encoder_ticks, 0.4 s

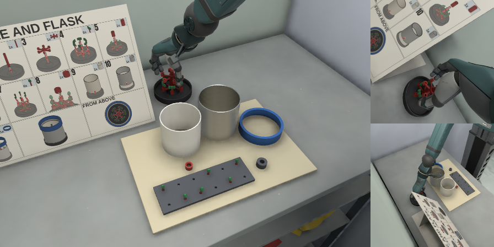R joints -12 70 70 2 -6, 745 154 72, 3 -6 -100, 96 29 1, 65, tips 15 6 124, 21 87 125, 4 87 125. Torso joints 817. Base. Camera 131 447 573, 61 -34 -72, -50 -87 -1
1914,2848,2844,2071,1978,65,15,6,124,21,87,125,4,87,125,817,0,0,2048

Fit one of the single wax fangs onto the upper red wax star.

1915,2821,2862,2082,1977,65,15,7,124,21,87,125,4,88,125,817,0,0,2048
